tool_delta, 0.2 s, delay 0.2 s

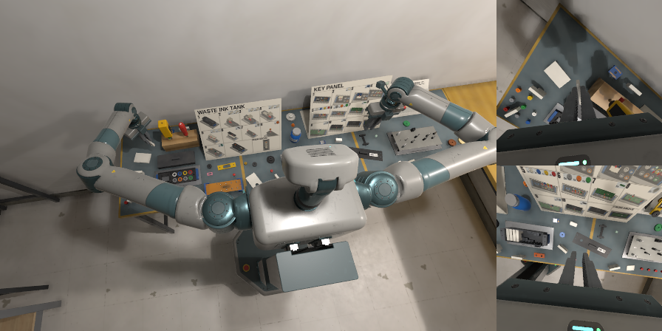R 548 1005 603, -1 100 0, 99 1 16, 16. L -522 1139 609, -1 100 1, 56 0 83, 8. Base. Camera 1265, -1 92 38, 100 1 0

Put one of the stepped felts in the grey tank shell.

R500501500500500500500 L369513494500499516492
